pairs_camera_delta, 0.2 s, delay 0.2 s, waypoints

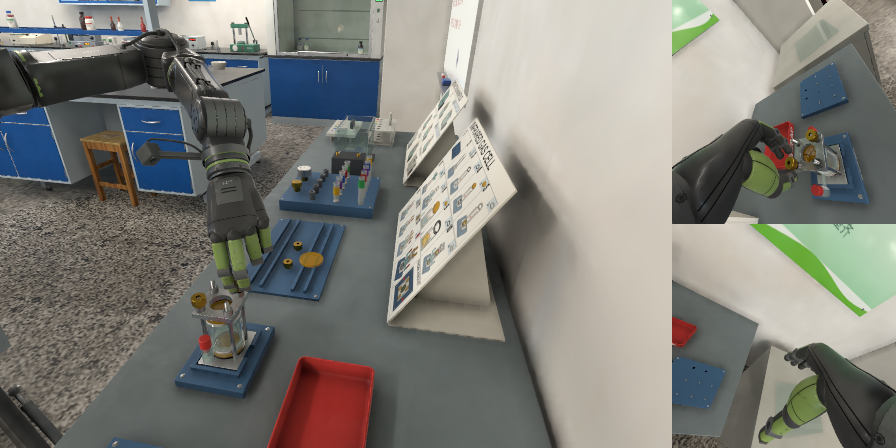R -298 16 56, -2 88 48, 90 22 -38, 96, tips 15 -12 123, 21 106 124, 4 106 125, -13 107 122, -28 104 102. L -137 72 544, 11 90 43, -23 -40 89, 25, tips 15 -27 125, 24 -67 125, 6 -67 125, -10 -40 66, -21 -40 59. Base. Camera 467, 1 -88 -48

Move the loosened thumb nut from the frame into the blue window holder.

R: position x=+0 y=-1 z=-1 rotation rx=+0.0 ry=+0.0 rz=-0.1 | L: position x=+0 y=+0 z=-1 rotation rx=-1.0 ry=+31.5 rz=+17.0 grip=+1 thumb thumb_x=+0 thumb_y=+0 thumb_z=+0 index index_x=+0 index_y=-1 index_z=+0 ring ring_x=+0 ring_y=+0 ring_z=+0 little little_x=+0 little_y=+0 little_z=+0 | base forward=+0 left=+0 turn_left=-0.1
